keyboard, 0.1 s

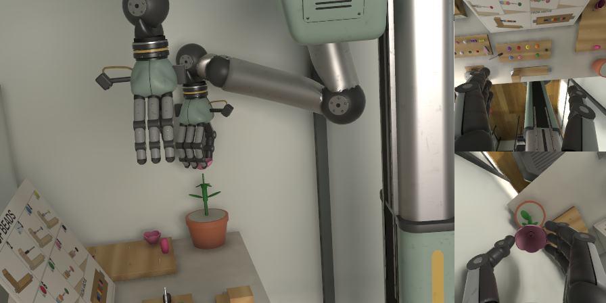R -92 370 1517, 0 100 -1, -44 -1 -90, 54, tips 0 -36 145, 23 32 147, 0 36 147, -23 32 147. L -134 236 1094, 0 100 0, 3 0 100, 126, tips 0 76 145, 23 -74 147, 0 -74 147, -23 -74 147. Base. Camera 589, -2 23 97, 100 8 0

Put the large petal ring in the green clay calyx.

R> f4 x15
